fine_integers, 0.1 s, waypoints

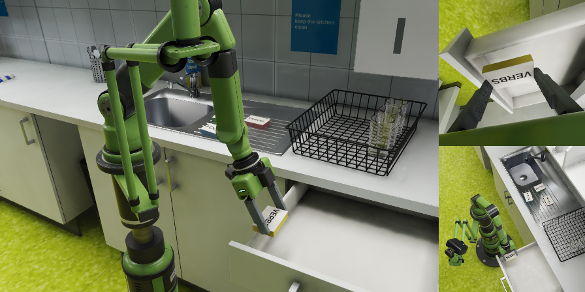R 247 -309 826, 24 -35 -91, 86 50 4, 82. Camera -183 -927 1408, 39 80 -45, 89 -46 -6
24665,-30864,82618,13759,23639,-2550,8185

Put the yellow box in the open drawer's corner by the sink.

24304,-31879,80677,13720,23905,-2943,7495
